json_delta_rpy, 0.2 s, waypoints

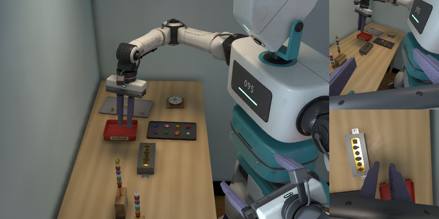R 434 -310 973, 13 10 -99, 80 -61 4, 22. L 279 258 1180, -6 -95 -32, -96 -4 29, 128. Base. Camera 677 799 1780, -28 -79 -55, -94 34 -1

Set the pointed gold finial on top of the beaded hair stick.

{"right": {"position": {"x": -3.2, "y": -51.5, "z": -10.9}, "rotation": {"roll": -1.9, "pitch": 1.9, "yaw": 5.0}}, "left": {"position": {"x": -0.1, "y": 0.2, "z": 0.0}}}
